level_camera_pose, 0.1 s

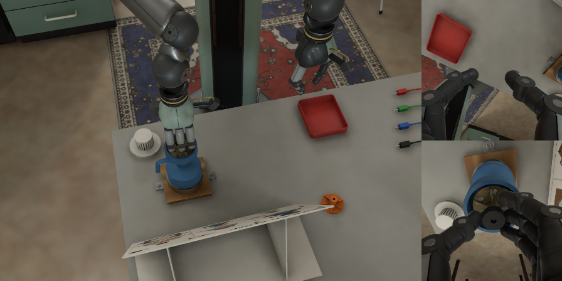R -105 944 699, 0 100 0, 16 0 -99, 24, tips 0 -20 145, 23 16 147, 0 22 147, -23 17 147. L 198 857 785, 0 100 0, -79 0 -62, 30, tips 0 25 145, 23 -102 129, 0 -23 147, -23 -102 129. Base. Camera 1135, -3 81 59, 100 3 0
R474736425500600500516500401024t500500500i500500500m500500500r500500500 L550714446500600500421500438030t500500500i500500500m500500500r500500500 B500500500

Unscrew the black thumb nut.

R473736425500600500516500401007t500512495i500495498m500491497r500495498 L550714446500600500421500438031
